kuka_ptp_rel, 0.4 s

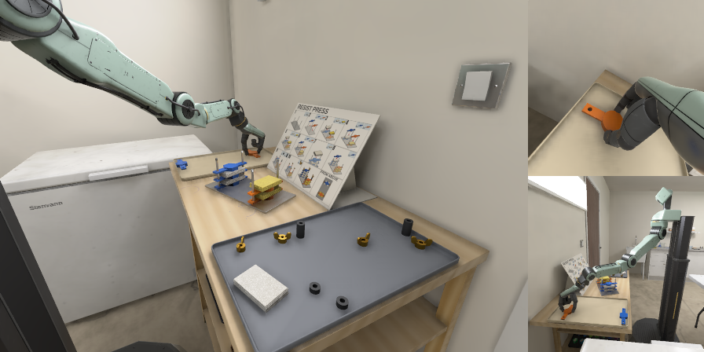R joints -43 53 37 -21 -57 53, 706 532 23, 0 18 -98, 100 0 0, 26, tips 20 24 148, 20 87 150, 8 52 79, -13 50 71. Torso joints 631. Base. Camera 247 -593 373, 39 84 -37, 90 -42 -2

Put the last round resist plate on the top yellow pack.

PTP_REL {A1 -0.07, A2 0.18, A3 -1.22, A4 -0.30, A5 0.97, A6 0.54}
GRIP(11.4)
SET_thumb({thumb_x 0.1, thumb_y -1.4, thumb_z 0.9})
SET_index({index_x 0.0, index_y 1.1, index_z 1.0})
SET_middle({middle_x 0.0, middle_y 1.7, middle_z -1.4})
SET_ring({ring_x 0.0, ring_y 1.1, ring_z -2.3})
SET_torso({t1 28.0})
